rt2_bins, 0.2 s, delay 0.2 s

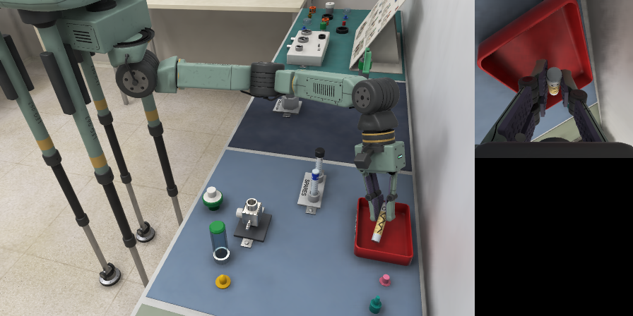R 931 -126 55, 28 -40 -87, 89 -23 39, 15. Camera 923 -732 654, -38 68 -62, 90 43 -7

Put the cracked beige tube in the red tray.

0 128 128 127 128 128 128 233
